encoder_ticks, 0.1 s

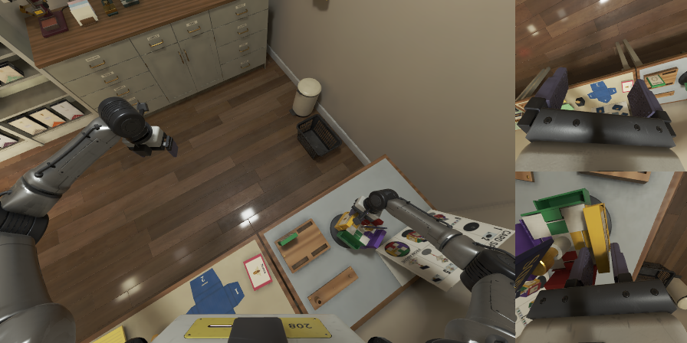R joints 21 58 -64 78 77 -58 -126, 325 -449 199, -21 16 -97, 66 75 -2, 30. L joints 52 55 -56 106 70 -97 43, 493 324 512, 0 0 -100, 0 -100 0, 94. Torso joints 743. Base. Camera 215 0 1055, 35 0 -94, 0 -100 0
2282,2713,1322,2935,2919,1386,616,30,2637,2672,1412,3251,2846,947,2540,94,743,0,0,2048

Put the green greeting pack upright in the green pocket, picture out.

2290,2759,1333,3005,2926,1358,647,30,2637,2672,1412,3251,2846,947,2541,94,743,0,0,2048
